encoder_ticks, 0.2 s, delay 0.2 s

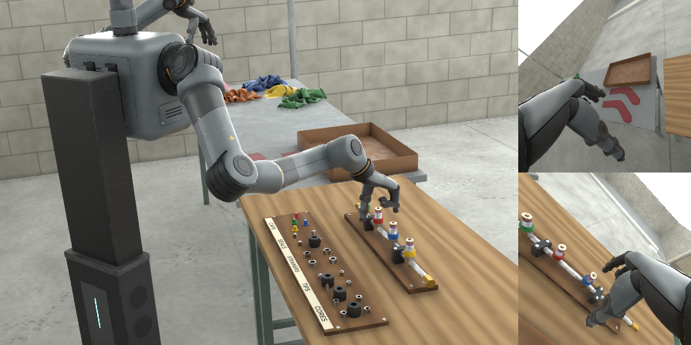R joints -31 39 9 113 16 -55 41, 381 -531 143, -1 -1 -100, 83 -56 0, 60, tips 17 -5 124, 28 97 125, 6 44 75, -13 40 67. L joints 48 66 -19 123 63 -98 51, 560 230 531, 0 0 -100, -100 0 0, 96, tips 17 13 122, 29 -106 123, 6 -107 125, -18 -107 121. Torso joints 875. Base. Camera -1036 -1279 841, 73 59 -34, 61 -79 -7
1700,2490,2153,3335,2235,1426,2516,60,17,-5,124,28,97,125,6,44,75,-13,40,67,2597,2805,1826,3451,2768,938,2632,96,17,13,122,29,-106,123,6,-107,125,-18,-107,121,875,0,0,2048

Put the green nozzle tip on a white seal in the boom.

1738,2455,2000,3366,2137,1445,2504,45,16,7,124,27,87,125,6,44,75,-13,41,66,2595,2805,1827,3451,2768,939,2631,96,17,13,122,29,-106,123,6,-107,125,-18,-107,121,875,0,0,2048
